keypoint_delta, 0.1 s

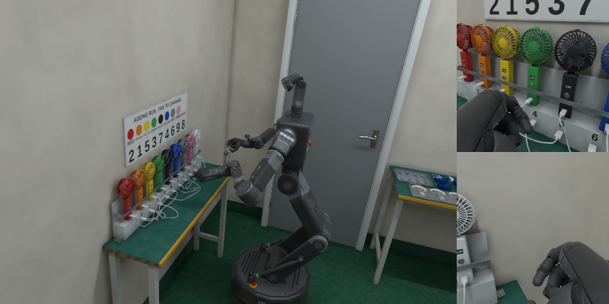R 57 862 2146, -74 66 -10, -42 -34 84, 9, tips 17 30 106, 18 64 108, 6 43 74, -10 40 66, -21 39 59. L -105 866 1698, -52 70 49, 83 28 49, 9, tips 18 -30 107, 18 -65 108, 6 -43 74, -10 -40 66, -21 -39 59. Base. Camera 1023, 3 38 92, 100 -7 0

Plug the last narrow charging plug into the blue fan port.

R500500499499498505503501497t500500500i500500500m499500500r500500500l501500499 L507498476494493504501493512t500500500i500500500m500500500r500500500l500500499 B500500500
